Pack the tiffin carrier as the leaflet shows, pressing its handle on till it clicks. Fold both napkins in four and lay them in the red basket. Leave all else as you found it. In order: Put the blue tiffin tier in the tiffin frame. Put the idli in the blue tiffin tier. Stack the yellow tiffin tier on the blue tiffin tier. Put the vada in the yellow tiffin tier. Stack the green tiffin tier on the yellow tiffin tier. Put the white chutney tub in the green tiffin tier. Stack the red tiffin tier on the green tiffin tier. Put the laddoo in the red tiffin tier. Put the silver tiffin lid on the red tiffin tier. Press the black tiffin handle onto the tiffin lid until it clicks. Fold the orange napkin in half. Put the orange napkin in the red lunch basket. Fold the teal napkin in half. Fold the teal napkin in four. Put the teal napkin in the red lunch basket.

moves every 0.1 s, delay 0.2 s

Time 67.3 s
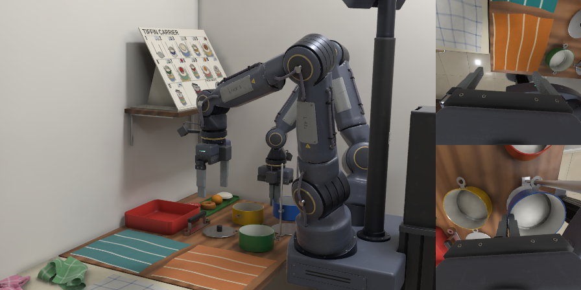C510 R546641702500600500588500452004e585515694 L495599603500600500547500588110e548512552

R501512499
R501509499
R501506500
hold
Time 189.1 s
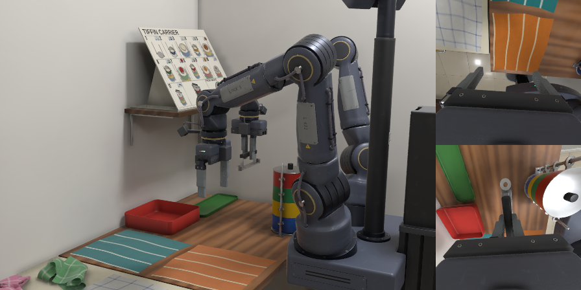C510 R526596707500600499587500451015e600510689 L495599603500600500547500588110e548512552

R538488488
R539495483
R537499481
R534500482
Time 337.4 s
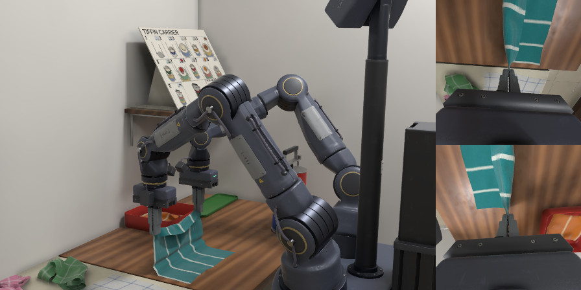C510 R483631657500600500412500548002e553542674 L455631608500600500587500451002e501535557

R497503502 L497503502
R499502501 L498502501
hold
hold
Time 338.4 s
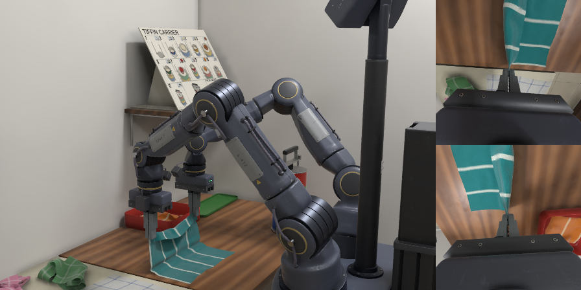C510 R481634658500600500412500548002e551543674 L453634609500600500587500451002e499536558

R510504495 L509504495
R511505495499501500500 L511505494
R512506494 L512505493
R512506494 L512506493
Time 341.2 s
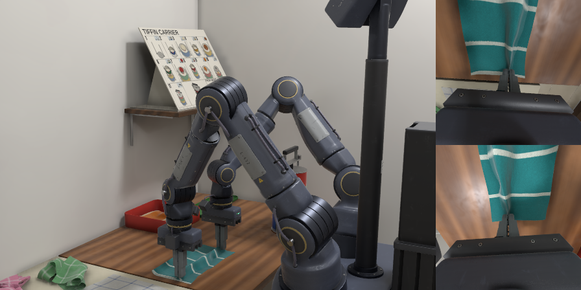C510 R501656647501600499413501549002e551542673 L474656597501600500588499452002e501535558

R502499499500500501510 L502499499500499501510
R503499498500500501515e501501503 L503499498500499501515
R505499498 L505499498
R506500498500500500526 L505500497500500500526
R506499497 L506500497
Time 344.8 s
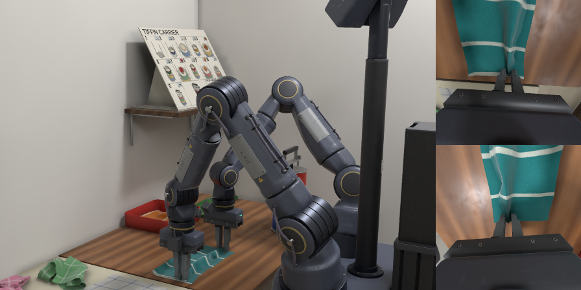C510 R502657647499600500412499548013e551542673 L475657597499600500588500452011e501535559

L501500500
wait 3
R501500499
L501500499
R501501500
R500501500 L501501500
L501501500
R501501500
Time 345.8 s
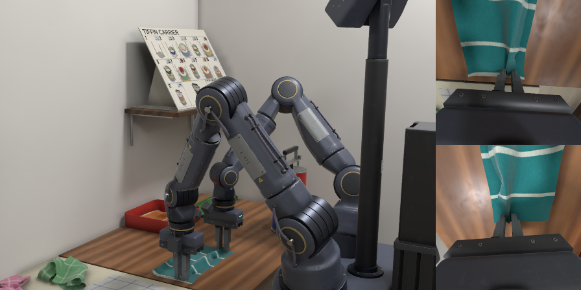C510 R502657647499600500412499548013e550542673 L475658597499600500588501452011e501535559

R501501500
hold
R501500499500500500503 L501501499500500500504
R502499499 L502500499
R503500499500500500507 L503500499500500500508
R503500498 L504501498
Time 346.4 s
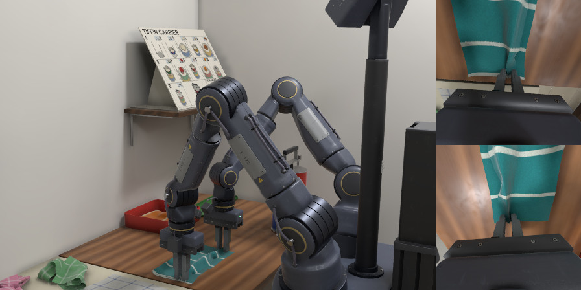C510 R502657647499600500412499548016e550542673 L475658597499600500588501452011e501535559

R503500498500500500504 L503501498500500500511
L503500498
R503501499500500500504 L503500498500500499504
R503501499 L504501498
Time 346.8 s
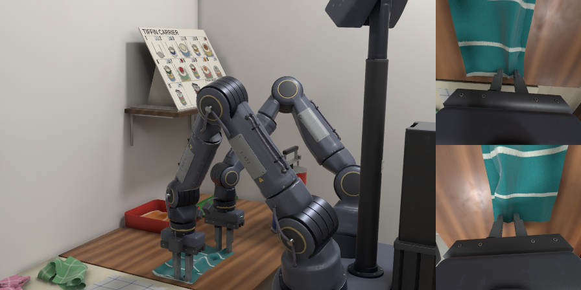C510 R503658646499600500412499548023e551542673 L476658596499600500588501452023e501535559

R504500499500500500504 L503501498500500500504
R503500499 L503500498
R503501498500500500504 L503500498499500500504
R503501498 L503501498
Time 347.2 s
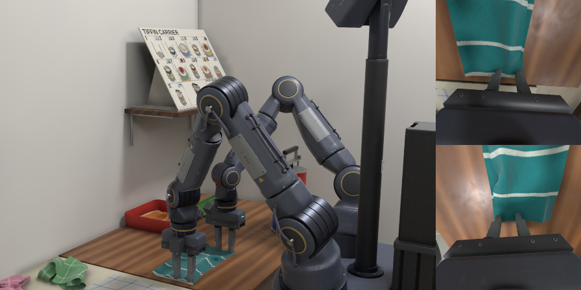C510 R504658646499600500412499548031e551542673 L476658596500600500588500452031e501534558

R503500498500500500504 L503501499500500500503
R503500499 L503500499
R503501499500500500504 L503500499500500500504
R503501499 L503500498
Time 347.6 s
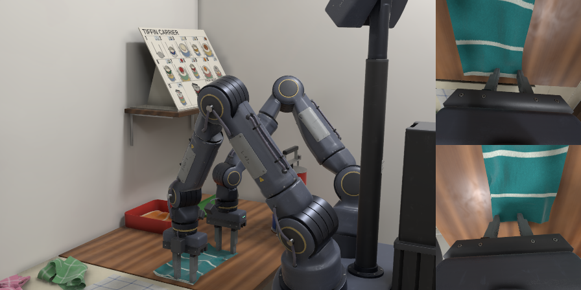C510 R505658645499600500412499548038e551541672 L477658595500600500588500452037e502534558

R503500499 L503500498
hold
R502501499
L501501500
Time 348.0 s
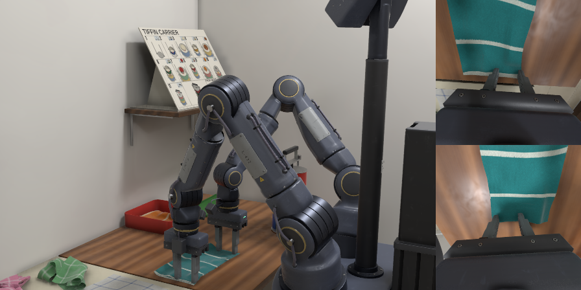C510 R505658645499600500412500548042e551541672 L478658595500600500588500452041e502534558

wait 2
R501495500 L501498500
R501489499 L501495499
R500480499500501500500 L501490499
R498474498500503499503 L501487499
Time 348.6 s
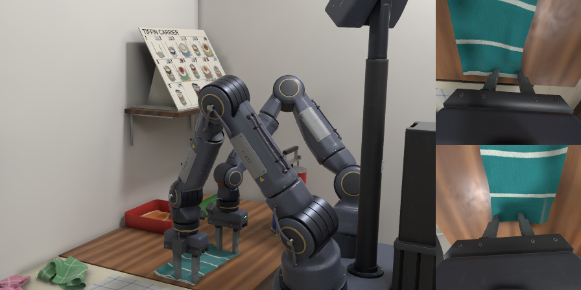C510 R506656645500600500412500548042e553540672 L478657595500600499588500452041e502534557

R496474496500508499500 L500483499
R495480494500512500504 L498482497501500500504
R494486493501515500500 L496481495
R494489493501518500500 L494482493500500500512
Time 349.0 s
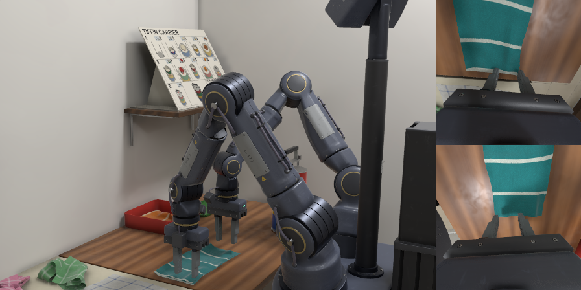C510 R504647644500600500416500555042e557537671 L478652594500600500588500452041e506531553

R494492493500518500500 L493484491
R493492493500519500504 L491485490500500500506
R493493492500519500500 L491487489
R492493491500519500500 L490487489500500500506
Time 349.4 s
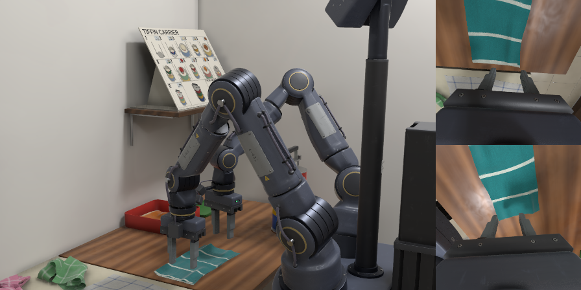C510 R502643641500600500432500573050e556535667 L475645591500600500588500452059e509529548

R492494491500518500500 L490488489
R492494491500518500500 L490488489500500500507
R492496490500518500500 L490488488
R493497491500518501504 L490488488500500500506
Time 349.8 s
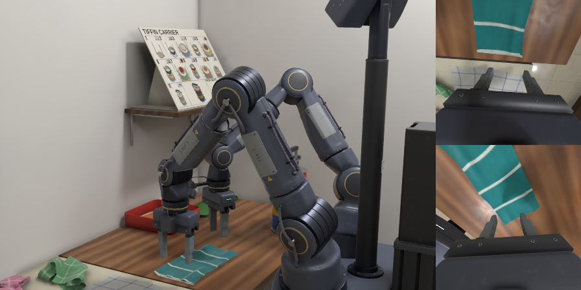C510 R498640638501600500454500589050e555535663 L471640587500600500587500452072e510529543

R493497491500518501500 L490488488
R493497491500518500505 L490489488500500501506
R493498491500518500500 L489489488
R493498491500518500506 L489490488499500500507
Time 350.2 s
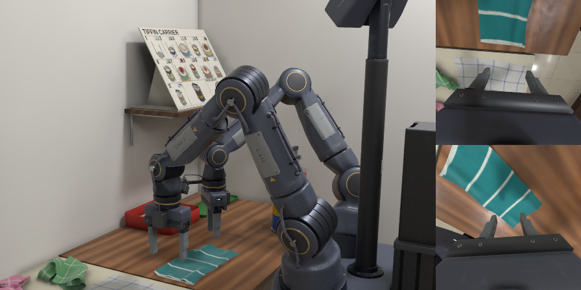C510 R495639634500600500479500598050e552535659 L466635582500600500587500452084e512528540

R493498491500519500500 L489490488
R492498491500518500500 L490490488500500500506
R493499491500518500500 L490489487
R493499490500518501503 L490490487500500500507
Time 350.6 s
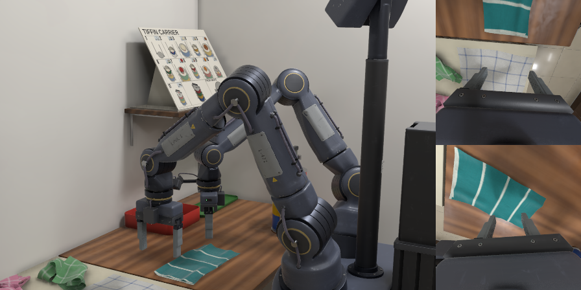C510 R491639630501600500505500600056e550535654 L461631577500600500587500451097e513528538

R493499490500519501500 L489490487
R492499491500518500500 L490491487500500500504
R494500492500516500500 L491491489
R495499494500513500500 L493493491
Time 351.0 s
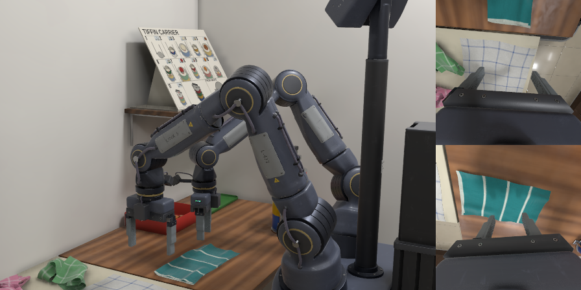C510 R488638626500600500531500595059e547536649 L457627572500600500587500451108e514528536

R497499495500509500500 L495495494
R498499497500506500500 L497496496
hold
hold
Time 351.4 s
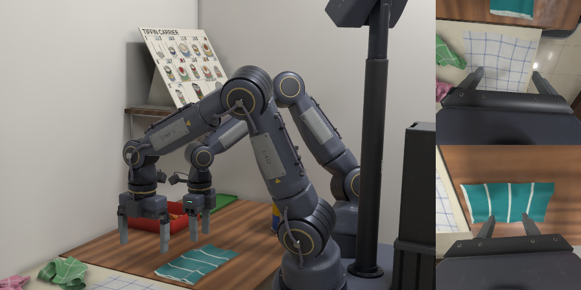C510 R485638624501600500546499589059e546536647 L453625568500600500587500451108e514528535

hold
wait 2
L502499501
hold
L502499501
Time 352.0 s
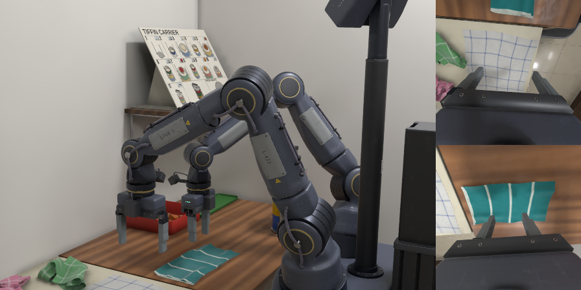C510 R485638623501600500548500588059e546536647 L453625568500600500587500451108e514528535

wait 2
R501503501500501501500
R501508501
R501514501500502500500
R500518502500502500500
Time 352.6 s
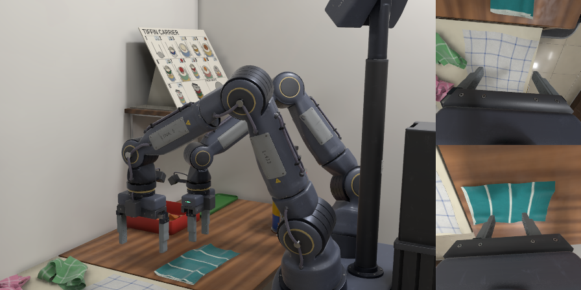C510 R485639624500600500548500588059e546537646 L453625568500600500587500451108e514528535

R500523502500502501500
R500526502500502501500
R501524502500503500500
R500519502
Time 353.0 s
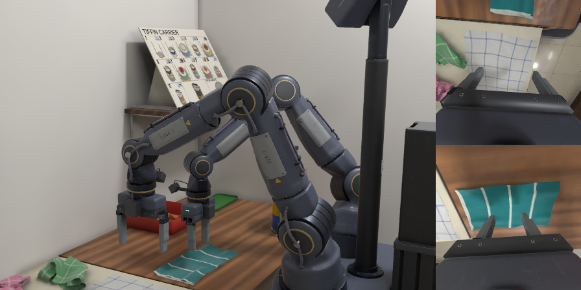C510 R485647624500600500550500586059e541540645 L453625568500600500587500451108e514528535

R500514502
R500508501500501501500
R501503501
hold
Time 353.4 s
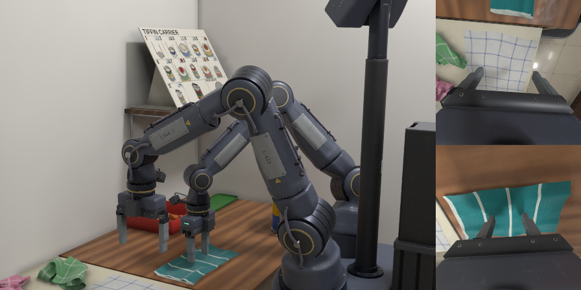C510 R484655625500600500552500585059e538543645 L453625568500600500587500451108e514528535

hold
hold
R501500500
R501501500
R501503500
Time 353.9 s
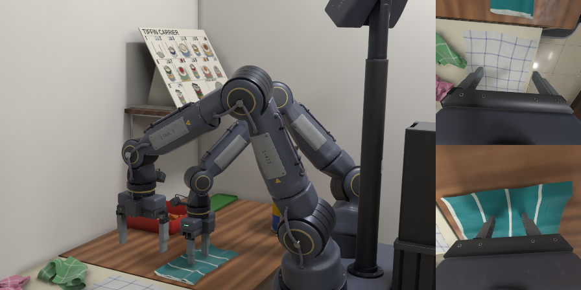C510 R484656625500600500553500585059e538543645 L453625568500600500587500451108e514528535

R501503500
R501503500
R501503500
R501504501
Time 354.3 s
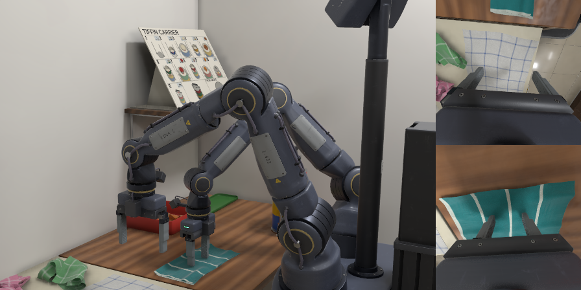C510 R484657625500600500553500585059e537543644 L453625568500600500587500451108e514528535

R501504501
R502504501
hold
hold
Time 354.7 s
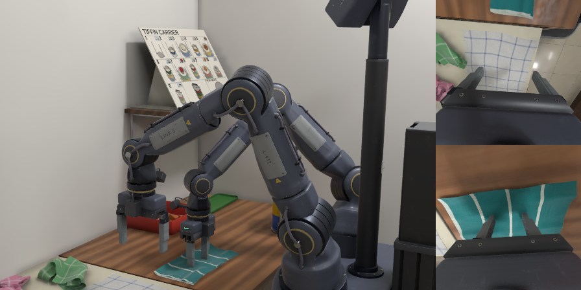C510 R484658625499600500553500585059e537544644 L453625568500600500587500451108e514528535

R501503501
hold
hold
R502503501500500500496
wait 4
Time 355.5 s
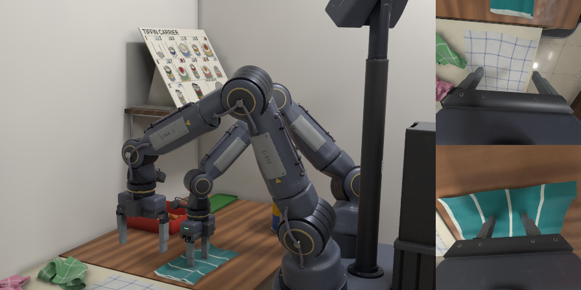C510 R484658625500600500553500585056e537544644 L453625568500600500587500451108e514528535

hold
R502502500500500500496
hold
R501503500
hold
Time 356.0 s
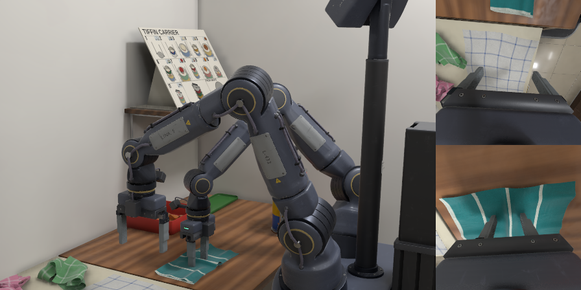C510 R484658625500600500553500585052e537544644 L453625568500600500587500451108e514528535

R502503500499500500495
hold
hold
hold
R502503500500500500496
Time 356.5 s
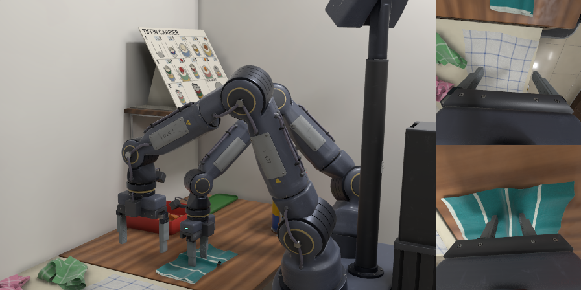C510 R484658625500600500553501585047e537544645 L453625568500600500587500451108e514528535

hold
hold
hold
R502503500500500500495
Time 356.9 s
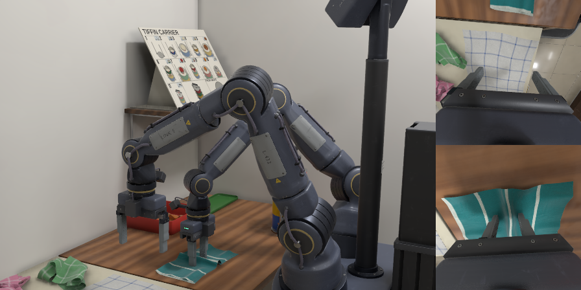C510 R484658625500600500553500585043e537544644 L453625568500600500587500451108e514528535

hold
hold
hold
R502502500499500500496
R502503500
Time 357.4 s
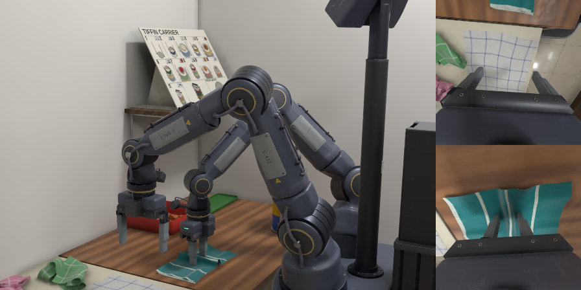C510 R484658625500600500553500585039e537544644 L453625568500600500587500451108e514528535

hold
hold
R501503500500500500495
hold
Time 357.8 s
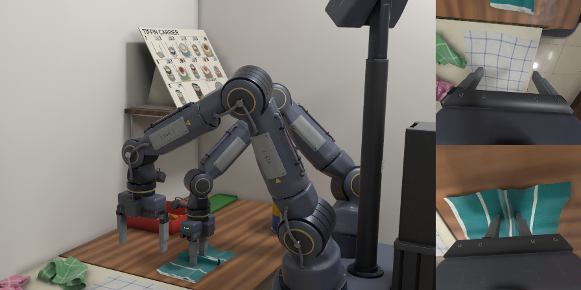C510 R484658625500600500553501585035e537544645 L453625568500600500587500451108e514528535

hold
hold
R502503500500499500496
hold
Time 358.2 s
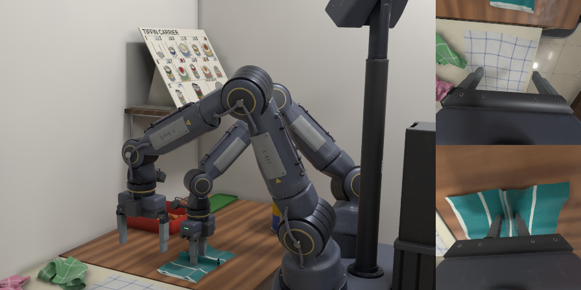C510 R484658625500600500553500585030e537544644 L453625568500600500587500451108e514528535

R502502500
hold
R502503500500500500495
hold
hold
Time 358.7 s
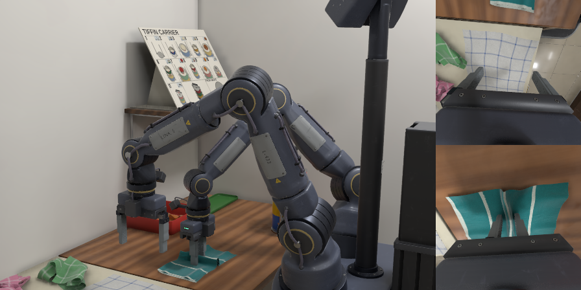C510 R484658625500600500553500585022e537544644 L453625568500600500587500451108e514528535

hold
R502503500500500500495
hold
hold
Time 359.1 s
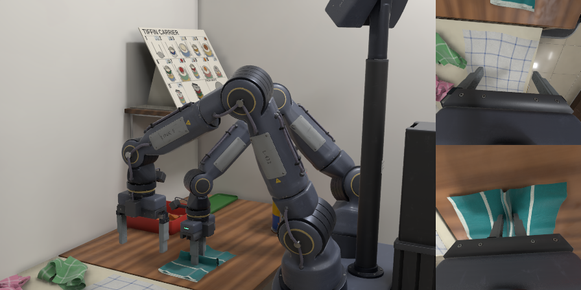C510 R484658625500600500553500585017e537544644 L453625568500600500587500451108e514528535

hold
R502503500500500500496
hold
hold
hold
